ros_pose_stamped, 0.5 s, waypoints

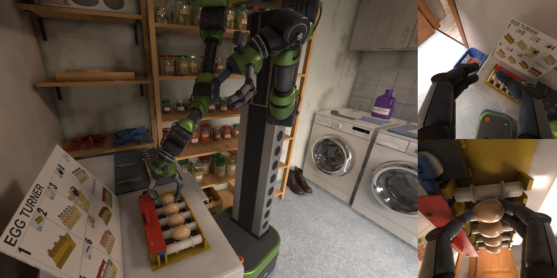R 580 82 904, 8 24 -97, -95 32 0, 48, tips 0 -33 145, 12 33 146, -12 30 146. L 530 301 1300, 69 12 -71, 18 -98 0, 29, tips 0 24 146, 12 -23 146, -12 -23 147. Base. Camera 879 626 1388, -63 -68 -37, -74 67 2
right_pose: {position: {x: 0.5800, y: 0.0825, z: 0.9044}, orientation: {x: -0.579, y: 0.805, z: 0.076, w: 0.105}}
right_gripper: {position: 0.0478}
right_thumb: {thumb_x: 0.0000, thumb_y: -0.0332, thumb_z: 0.1452}
right_index: {index_x: 0.0115, index_y: 0.0334, index_z: 0.1465}
right_middle: {middle_x: -0.0115, middle_y: 0.0300, middle_z: 0.1465}
left_pose: {position: {x: 0.5302, y: 0.3012, z: 1.2997}, orientation: {x: -0.922, y: -0.082, z: -0.378, w: 0.033}}
left_gripper: {position: 0.0294}
left_thumb: {thumb_x: 0.0000, thumb_y: 0.0237, thumb_z: 0.1457}
left_index: {index_x: 0.0115, index_y: -0.0228, index_z: 0.1465}
left_middle: {middle_x: -0.0115, middle_y: -0.0229, middle_z: 0.1466}
base: {forward: 0.0000, left: 0.0000, turn_left: 0.000}

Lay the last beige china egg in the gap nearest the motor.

right_pose: {position: {x: 0.5798, y: 0.0822, z: 0.9032}, orientation: {x: -0.578, y: 0.806, z: 0.074, w: 0.103}}
right_gripper: {position: 0.0529}
right_thumb: {thumb_x: 0.0000, thumb_y: -0.0354, thumb_z: 0.1453}
right_index: {index_x: 0.0115, index_y: 0.0355, index_z: 0.1465}
right_middle: {middle_x: -0.0115, middle_y: 0.0332, middle_z: 0.1464}
left_pose: {position: {x: 0.5307, y: 0.3012, z: 1.2996}, orientation: {x: -0.922, y: -0.081, z: -0.378, w: 0.033}}
left_gripper: {position: 0.0296}
left_thumb: {thumb_x: 0.0000, thumb_y: 0.0234, thumb_z: 0.1458}
left_index: {index_x: 0.0115, index_y: -0.0229, index_z: 0.1464}
left_middle: {middle_x: -0.0115, middle_y: -0.0224, middle_z: 0.1465}
base: {forward: 0.0004, left: 0.0008, turn_left: -0.001}
